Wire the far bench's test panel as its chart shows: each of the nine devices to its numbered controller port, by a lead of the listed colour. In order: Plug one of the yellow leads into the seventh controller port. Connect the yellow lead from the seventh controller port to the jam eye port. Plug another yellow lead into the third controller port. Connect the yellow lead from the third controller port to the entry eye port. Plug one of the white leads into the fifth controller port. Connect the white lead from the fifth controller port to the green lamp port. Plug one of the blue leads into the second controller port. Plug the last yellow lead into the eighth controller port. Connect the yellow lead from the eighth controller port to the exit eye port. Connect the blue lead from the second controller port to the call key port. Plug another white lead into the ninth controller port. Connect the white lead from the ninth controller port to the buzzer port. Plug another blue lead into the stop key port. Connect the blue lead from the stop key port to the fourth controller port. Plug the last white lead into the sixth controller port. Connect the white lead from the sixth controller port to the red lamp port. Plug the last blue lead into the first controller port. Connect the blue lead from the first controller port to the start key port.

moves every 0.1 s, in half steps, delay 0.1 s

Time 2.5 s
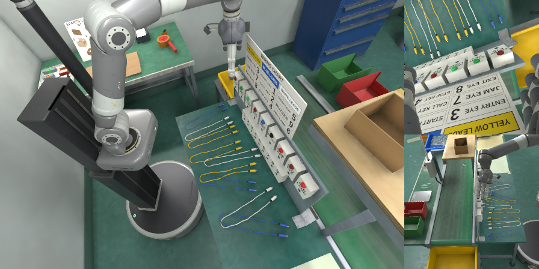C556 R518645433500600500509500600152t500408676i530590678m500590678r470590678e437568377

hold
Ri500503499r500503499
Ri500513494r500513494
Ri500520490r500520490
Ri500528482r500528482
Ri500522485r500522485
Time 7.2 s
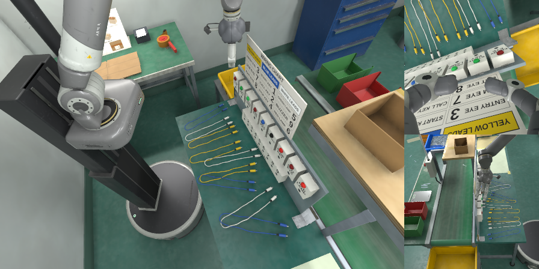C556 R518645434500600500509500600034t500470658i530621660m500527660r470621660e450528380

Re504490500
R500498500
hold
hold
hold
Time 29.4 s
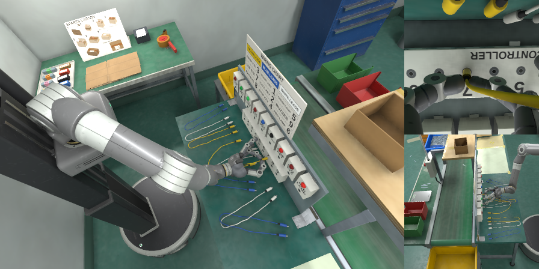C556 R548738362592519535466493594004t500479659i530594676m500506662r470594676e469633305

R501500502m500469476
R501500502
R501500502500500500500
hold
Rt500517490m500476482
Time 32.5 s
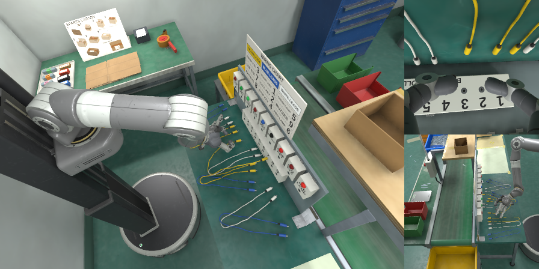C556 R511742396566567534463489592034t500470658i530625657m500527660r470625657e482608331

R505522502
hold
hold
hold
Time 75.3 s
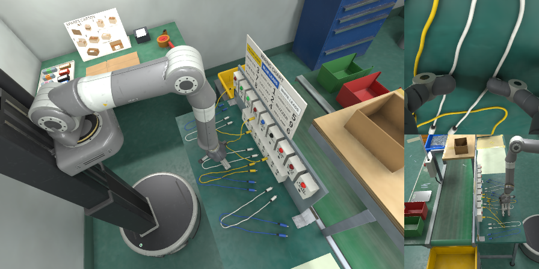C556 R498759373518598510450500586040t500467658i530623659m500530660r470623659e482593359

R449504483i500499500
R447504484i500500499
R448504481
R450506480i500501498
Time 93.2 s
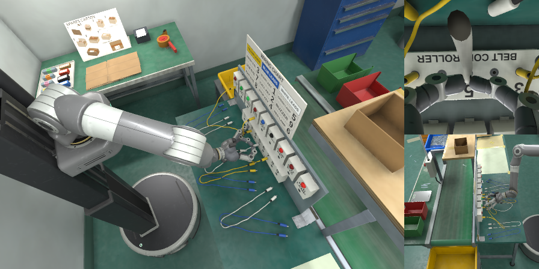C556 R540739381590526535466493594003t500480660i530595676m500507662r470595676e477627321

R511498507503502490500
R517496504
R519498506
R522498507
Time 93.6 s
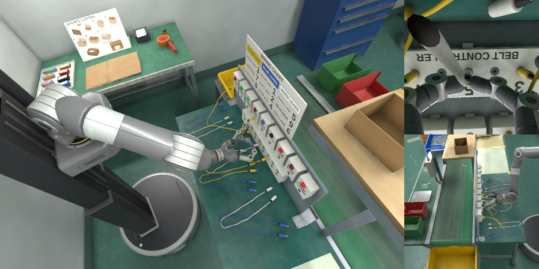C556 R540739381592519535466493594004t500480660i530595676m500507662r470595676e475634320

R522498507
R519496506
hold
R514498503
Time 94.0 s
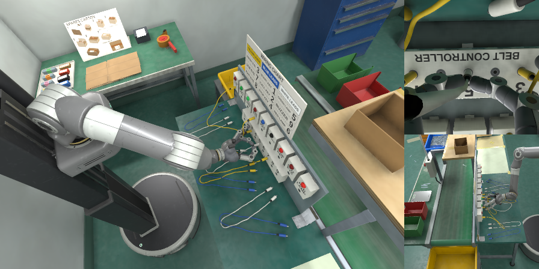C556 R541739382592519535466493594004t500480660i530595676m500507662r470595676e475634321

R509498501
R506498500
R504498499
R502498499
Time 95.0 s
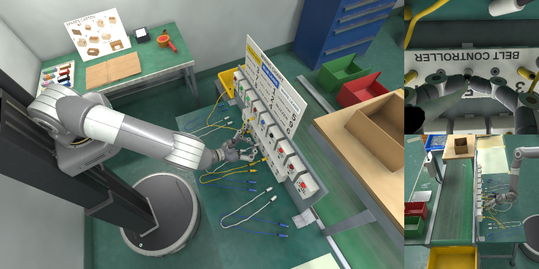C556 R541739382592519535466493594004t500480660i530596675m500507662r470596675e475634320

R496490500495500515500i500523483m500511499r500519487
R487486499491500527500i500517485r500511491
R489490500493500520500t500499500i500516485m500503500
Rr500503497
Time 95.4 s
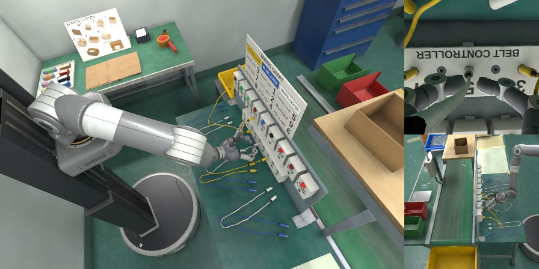C556 R541737381590527534466493594013t500480658i530619662m500517660r470622660e478625321

R498500501501500502500
R501498497i500501498r500504496
Ri500499501
Ri500494506r500502498
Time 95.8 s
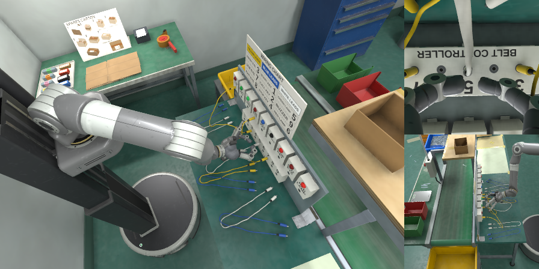C556 R540737381588533534467493594016t500479658i530631650m500519660r470622660e479622322

Ri500489511r500494505
Ri500486513r500485511
Ri500485512
Ri500484511
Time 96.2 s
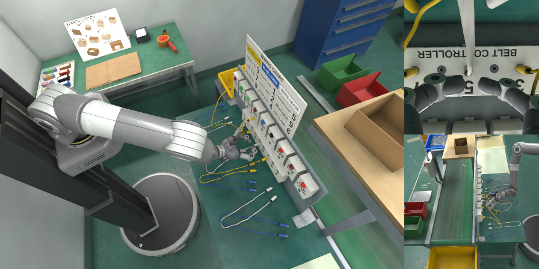C556 R540737381588533534467493594016t500479658i530622660m500519660r470615665e479622322

Ri500488509r500501500
Ri500495504
Rr500504498
Ri500498501r500496502
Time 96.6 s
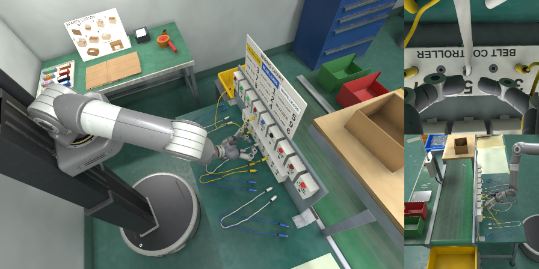C556 R539736382588533534466493594015t500479658i530608671m500518660r470605672e479622322

Ri500494504r500494503
Ri500492505r500499500
Rr500507496
Ri500496502r500507496
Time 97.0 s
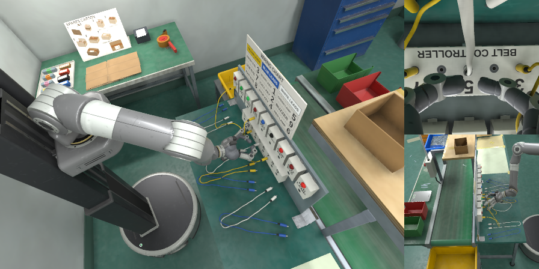C556 R539736381588533534466493594015t500479658i530608671m500518660r470598676e479622322

Ri500496502r500507496
Ri500495502r500503498
R490498495498502505500i500492504
R473494491494506513500i500491504r500499500
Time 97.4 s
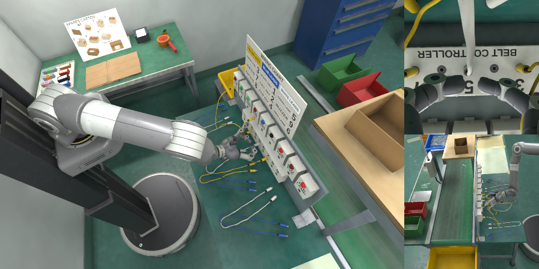C556 R540736381588533534466493594015t500479658i530605672m500518660r470605672e479622322

R456490485490508519500i500490505r500496502
R442488481486510525500i500491504r500494503
R431484477487510526500i500493503r500493504
R427478476487510526500r500493503e500434500
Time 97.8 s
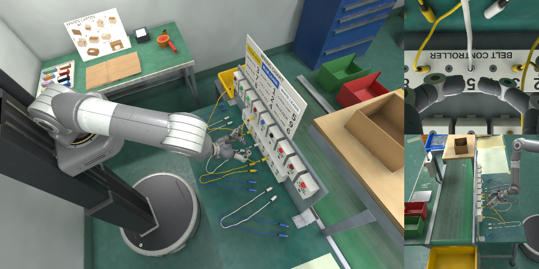C556 R530735378584547526473496596015t500479658i530595677m500518660r470602673e480611322

R426476474488510524500
R428476474489510521500r500496501
R428476474491508521500r500495501e495446504
R429472476490508519500e494446500
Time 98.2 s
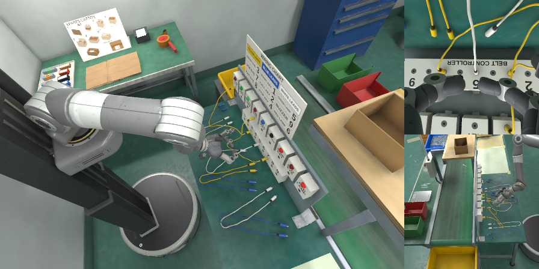C556 R514730372576563515480500598015t500479658i530591678m500518660r470595677e480597322

R435474475491508516500r500497501e494454500
R445478480492506514500e494462502
R465488487495504510500
hold
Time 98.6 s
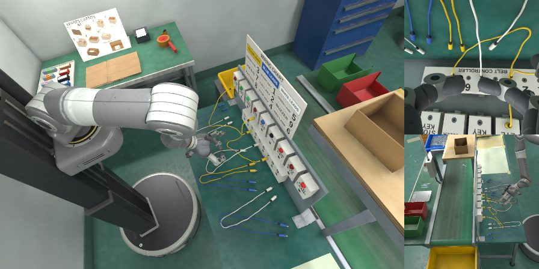C556 R500724366568573507485504599015t500479658i530591678m500518660r470591678e478587321

hold
hold
hold
R507510512502500499500t500494500i500525486m500506500r500533480
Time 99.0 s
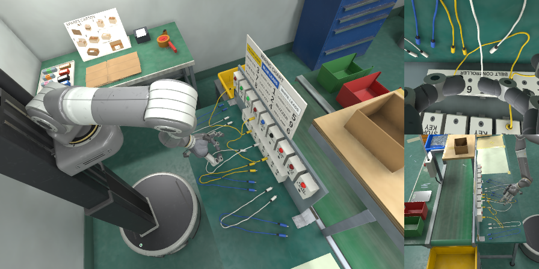C556 R498724365567574506485505599015t500479658i530591678m500518660r470590678e478586322

R516524526505502496500t500491500m500509500
R524534536509502495500i500520489
R528538541509502496500i500515488r500511491e508552505
R529540543511504496500i500511491
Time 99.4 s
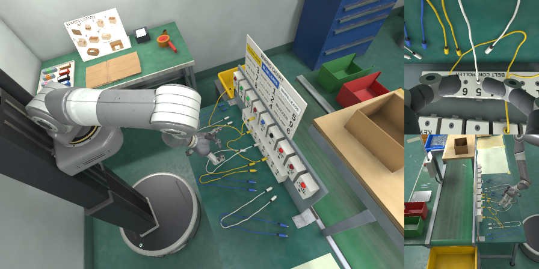C556 R501729370568572508486501599029t500473658i530613666m500525660r470620661e479592324

R529542543511504496500
R527542543511502494500
R527542543511502494500
R527546537509502496500e501556513
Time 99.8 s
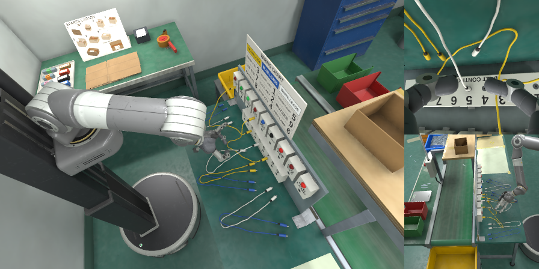C556 R508738380571569512489494599033t500471658i530624658m500527660r470624657e481605327

R526550529507502497500e498556511
R523556515506500498500e497554514
R520556503e496544512
R526536495e498522505
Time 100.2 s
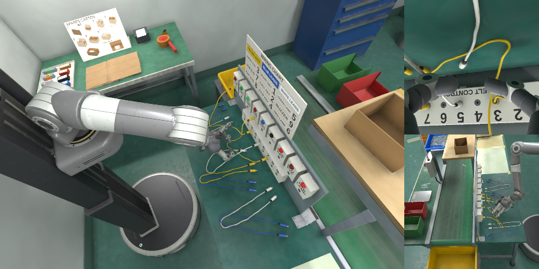C556 R514750387573567514491489599033t500470658i530624657m500527660r470624657e481618331

R532516488
R522506490
hold
hold
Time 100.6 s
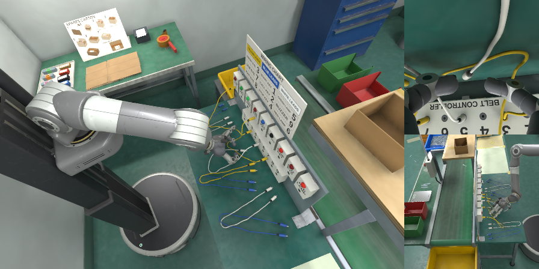C556 R519755385573566515490489599033t500470658i530624657m500527660r470625657e480621332

hold
hold
R516500503500502500500
R533502502500504500500
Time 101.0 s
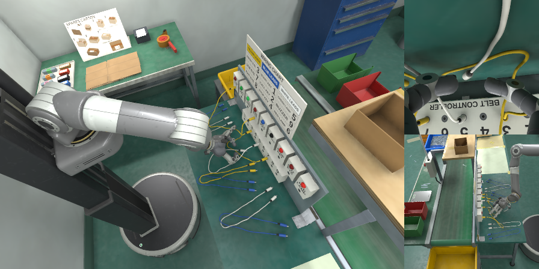C556 R520755385573567515490488599033t500470658i530624657m500527660r470625657e481621332

R539504502500504500500
R539504502500504500500e501500508
R534506500
R528508496
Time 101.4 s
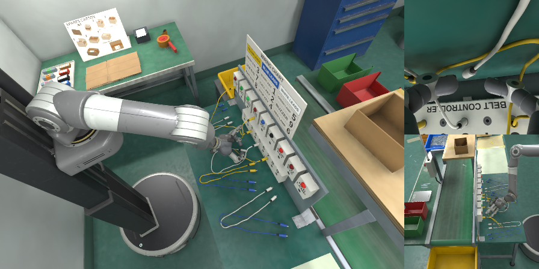C556 R529756386574566513493488599033t500470658i530624657m500527660r470625657e481621334

R518514497
R506516500
R494510502
R487506501
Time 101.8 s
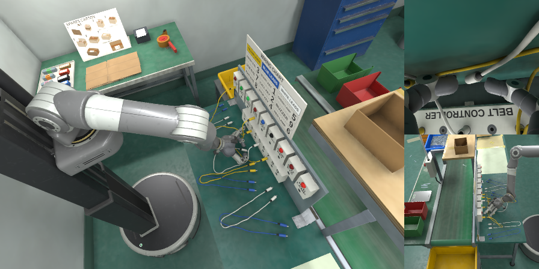C556 R532758385574566513493489599033t500471658i530625657m500527660r470625657e481622336

R481506501
R475506503
R475506503
R478506504
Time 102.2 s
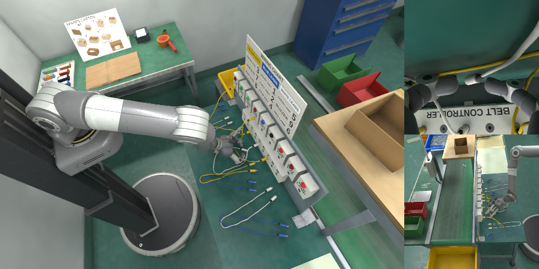C556 R529758385574566513493489599033t500471658i530625657m500527660r470625657e481623335

R484506504
R490506502e498508494
Rt500499500e498508494
hold
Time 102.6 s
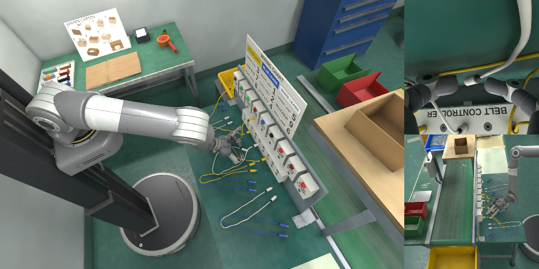C556 R527758386574566513493489599033t500471658i530625657m500527660r470625657e481623335

Rt500499501
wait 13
Rt500501500
hold
hold
hold
hold
hold
hold
hold
hold
hold
Rt500499500
Rt500499500
Rt500499500
Rt500500501
Rt500500501
Rt500501500
hold
R496506500
Ri500499501
hold
hold
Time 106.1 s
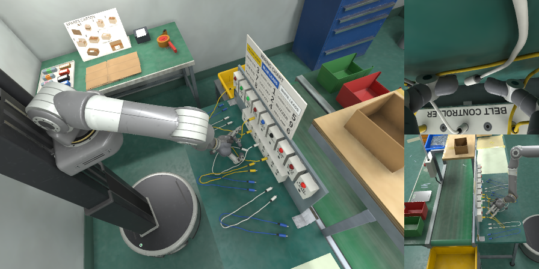C556 R527758386574566513493489599033t500470658i530625657m500527660r470625657e481623335

hold
Rt500499500
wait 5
Ri500498501
hold
hold
Rt500500501i500497502
Ri500500501
hold
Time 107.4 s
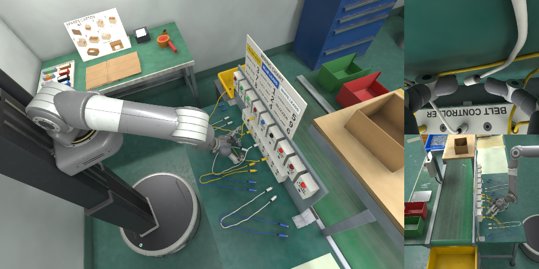C556 R527758386574566513493489599034t500470658i530624657m500527660r470625657e481623335

R496504501500506500500i500499501
R499500509501514502500
R505498513501520502500i500496503
R509500512500522500500t500501499i500495504
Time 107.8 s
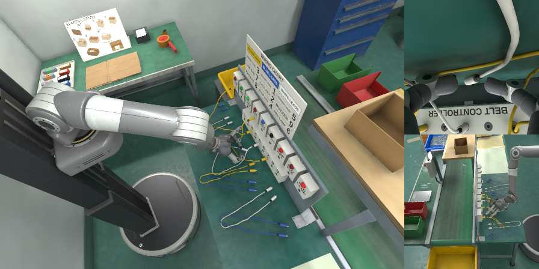C556 R527758386574567509498489599034t500470659i530623659m500527660r470625657e481623336

R507504506499518498500e497518508
R503508501i500499500
R502510499i500501498
Ri500504496
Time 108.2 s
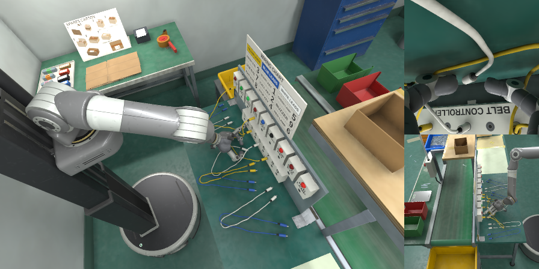C556 R528758388575566502508487599033t500470658i530618662m500527660r470625657e480626338

Ri500501498
Ri500505495
Ri500502497
R503508501t500505500i500506494m500495500
R503508503
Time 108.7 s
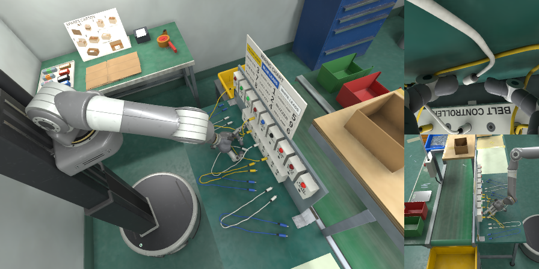C556 R528758388575566502508487599033t500471658i530619662m500527660r470625657e480626338

R506508504498504501500i500505495
R505508507t500504500m500495500
R505508507t500499500m500495500
hold
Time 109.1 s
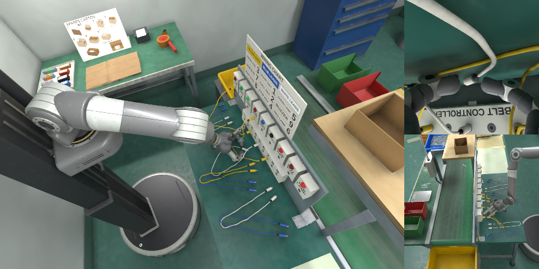C556 R529758387575566502508487599025t500473658i530621661m500522660r470625656e480626338

Rm500495500
Rm500496500
Rm500496500
R504508505496506501500m500495500
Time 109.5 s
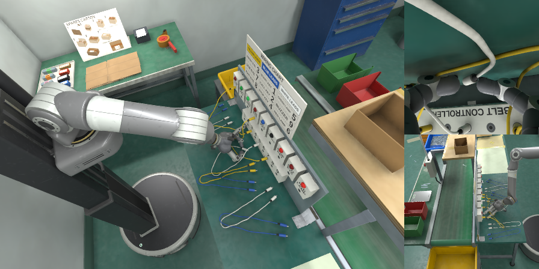C556 R529758388575566503508487599020t500473657i530620661m500516660r470625657e480626338

hold
Rm500495500
Rm500495500
Rm500495500
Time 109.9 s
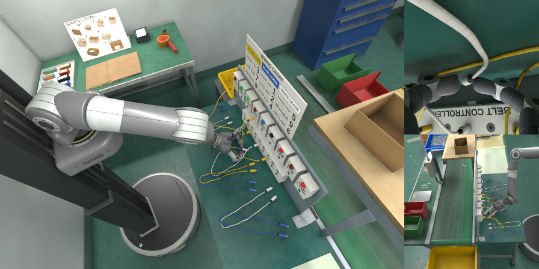C556 R529758388575566503508487599016t500472657i530620661m500512660r470625657e480626338

R504504505m500495500
R502496506m500495500
R498488505m500495500
R493482505t500510497i500503497m500491495r500498502
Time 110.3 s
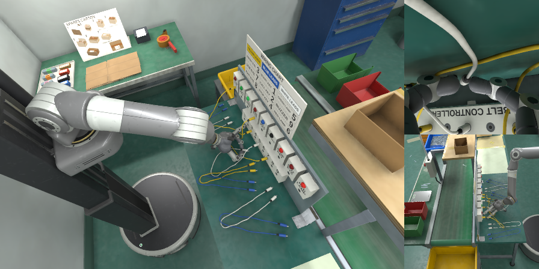C556 R529758388575566503508487599011t500472658i530620661m500506660r470624657e480626338

R484480502t500518493i500501500m500482487r500494505
R471482502t500523489i500496503m500476480r500493506e500496496
R471486502t500519492i500494505m500480485r500492506e499500492
R485494501i500492506r500492506
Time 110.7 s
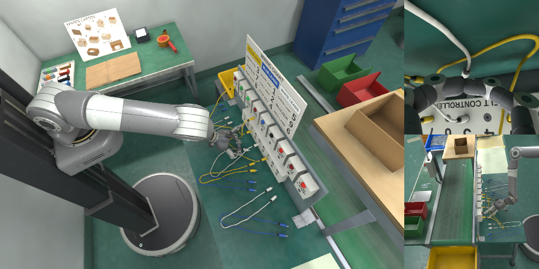C556 R526754388575567501510488599000t500480656i530619662m500498656r470621660e481623337

Rt500517492i500492506m500479485r500492506
R498502501i500493505m500482485r500492505
Rt500514493i500492505m500486488r500492505
R500500500t500511494i500495503m500489490r500495503
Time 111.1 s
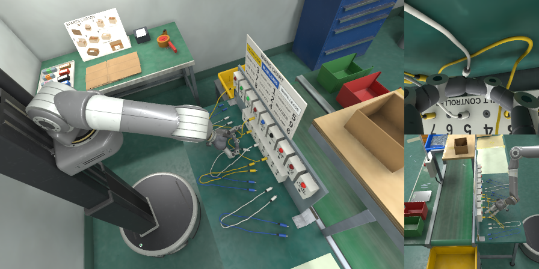C556 R523753389575567500510488599000t500483656i530610669m500499657r470611668e481623337

R504500494500496500500t500501499i500505496m500504497r500505497
R505502492t500489501i500516488m500522502r500514491
R504502494500496500500t500483503i500515489m500529504r500517487
R503502497500494500500t500485503i500513490m500524504
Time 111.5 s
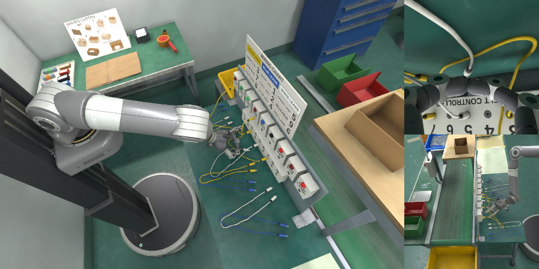C556 R523753388575567501509488599000t500483656i530611668m500506656r470612667e481623336

R503504497500494500500i500508494
R503504497500496500500t500497500r500505496
R501504497500496500500m500501500
R502504499500496500500t500501499m500499500
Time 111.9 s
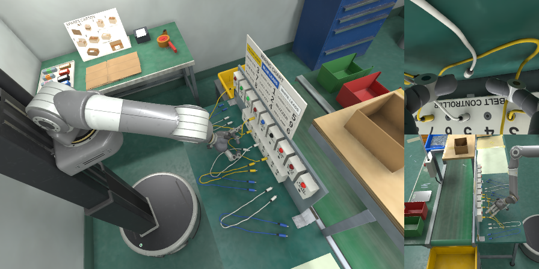C556 R524754387574567504505488599037t500469658i530624658m500529660r470619662e481622336

R503504501t500501500i500502498r500504496
R503502501
hold
Rt500501500m500499500r500504496
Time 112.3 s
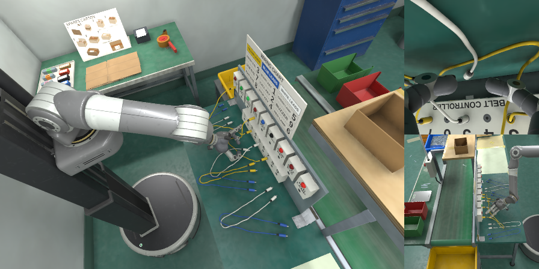C556 R524755387574567505503488599036t500469658i530623659m500528660r470622659e481622336

Ri500503497
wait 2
R516504498t500505500i500502498m500495500r500503497
R530508499
R526514501500498500500m500495500e499510503
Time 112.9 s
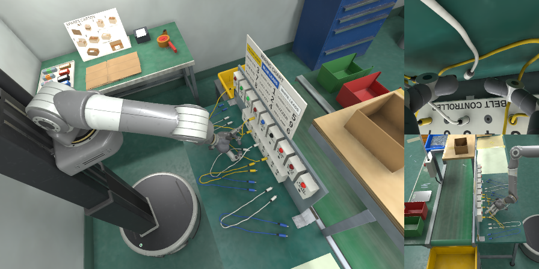C556 R527755387575566505503489599031t500471658i530622659m500526660r470621660e481622336

R517518500t500503500m500495500
R507516497t500503500m500495500
R502512499t500503500m500495500
Rt500504500m500495500
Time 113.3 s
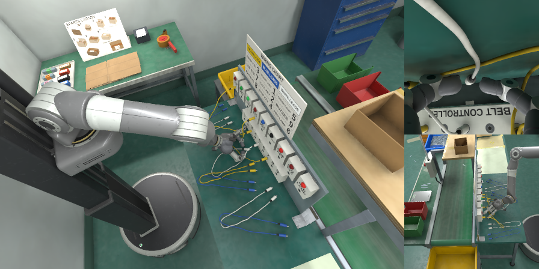C556 R530758387575566506502488599021t500475658i530623659m500520660r470621660e481625337

Rt500504500m500495500
Rt500504500m500495500
R499508503t500504500m500495500
Rt500505500m500495500
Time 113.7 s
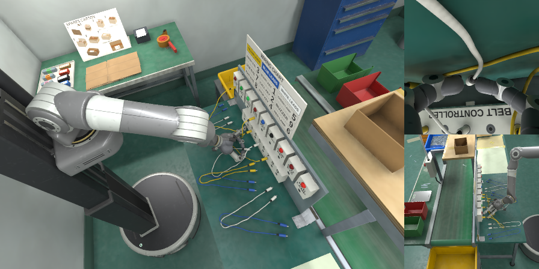C556 R530758387575566507502488599013t500478658i530623659m500514660r470621660e481625337

Rm500495500
Rt500505499m500495500
Rt500505499m500495500
Rt500501499m500499499
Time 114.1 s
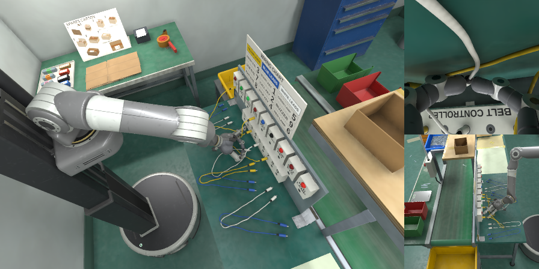C556 R530758387575566507502488599006t500481658i530623659m500510660r470621660e481625337

R499506503t500508496i500499500m500488493r500501499
R496498501t500515492i500496503m500478485r500498502
R494490502t500519488i500493506m500472479r500494505
R491484499t500520488i500492507m500472479r500492506
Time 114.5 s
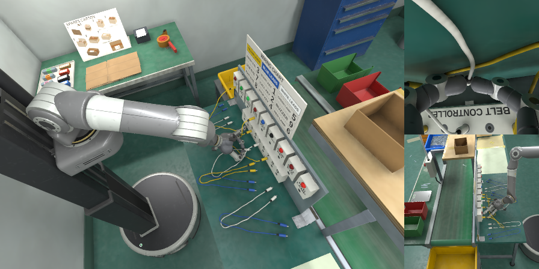C556 R530758387574567507502488599005t500481659i530619662m500509660r470619662e481624337

R484482497t500520487i500493505m500471479r500492506
R474482499t500520487i500494504m500473481r500493505
R468484501t500518489i500493505m500478486r500492505e499496485
R479490501t500515491i500492505m500483491r500492505e498500490
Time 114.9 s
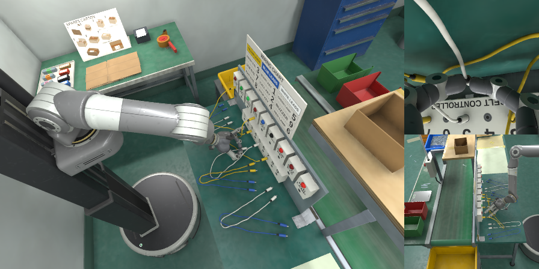C556 R525754387574567506502488599003t500480661i530610669m500507660r470611668e481621336

Rt500513492m500486492r500493504
Ri500498501r500494503
Rt500513492i500499500m500485491
Ri500498501r500496502
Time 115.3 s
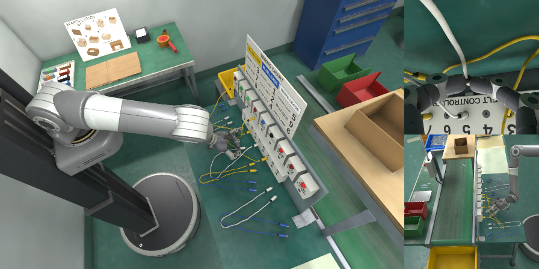C556 R524753387574566506502489599004t500481661i530604673m500508660r470602673e481621335

R496498500r500496502
R475492503i500497502
R453482505
R435468510500498500500e499492487
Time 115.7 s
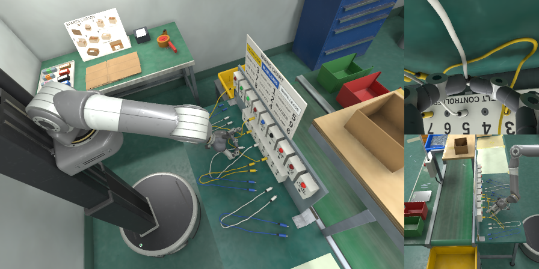C556 R520752388574567506502488599004t500481661i530601674m500508660r470598675e481621335

R428456514499494498500t500515490i500501499m500482489r500498500e501486485
R435442520497486499500t500517489m500480487e503470490
R447432529496480500500t500519488i500501499m500477485r500498500e505452496
R462422536496476500500t500520487i500498500m500475483
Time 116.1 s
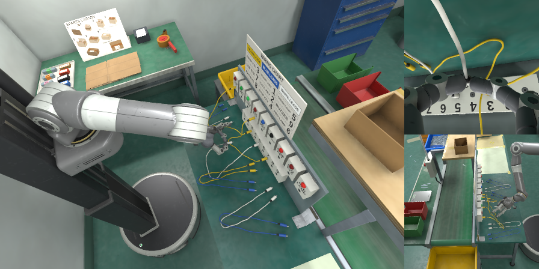C556 R507743391574567510497489599003t500481661i530601674m500508660r470596676e481616332

R477418541497474499500t500522485i500497501m500473480
R499420548497472499500t500523484i500496502m500471479e501408519
R522424552497472499500i500496502e496404517
R543432552497476499500e491408522
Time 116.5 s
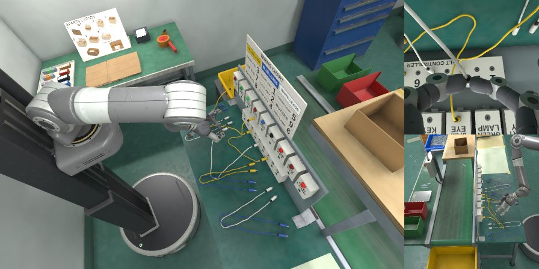C556 R502723401570567524474492596003t500481661i530598675m500507660r470595676e482599335

R557444549498482501500e488418526
R563460542500488500500e490442523
R564472534e493464520
R552482525t500522485i500499500m500474481r500499501e496478517
